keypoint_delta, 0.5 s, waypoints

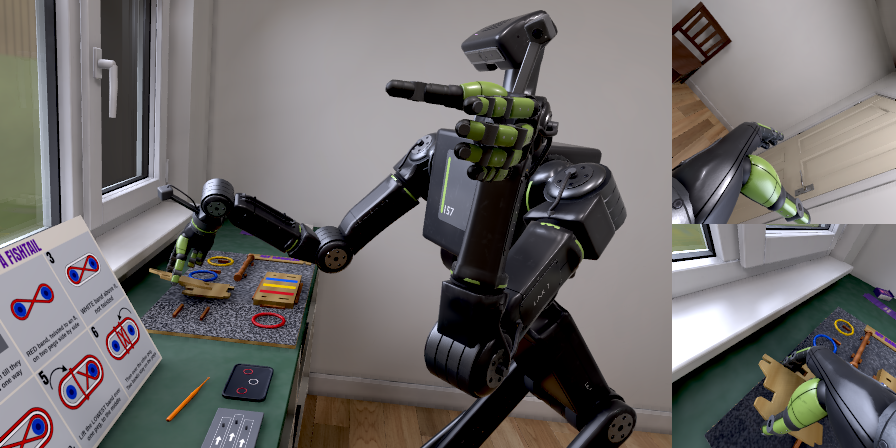R -321 428 1102, -25 93 -27, -33 18 93, 78, tips 15 1 126, 23 95 127, 6 94 125, -10 43 56, -22 41 51. L 81 -3 447, -91 -6 -41, -40 -13 91, 96, tips 15 12 123, 21 -106 124, 4 -106 125, -13 -107 122, -28 -104 102. Base. Camera 515, 2 24 97, 99 -10 0

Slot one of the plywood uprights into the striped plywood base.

R567487578524454457464458380t501533500i499486501m500480498r500500500l500500500 L500500500 B500500500
